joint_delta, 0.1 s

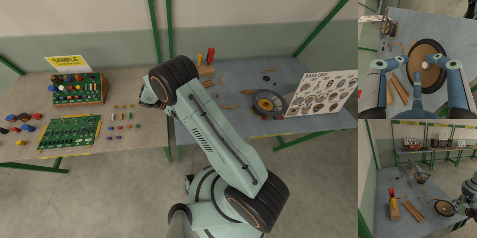R joints -36 55 89 -42 83 -23, 420 118 120, -8 -84 -53, 5 53 -85, 44, tips 0 -30 146, 26 15 147, -26 15 146. Torso joints 317. Base. Camera 34 204 751, 48 -5 -87, -10 -99 0

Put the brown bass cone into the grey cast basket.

R442562439447537491501t500500500i500500500m499500500 B500500500
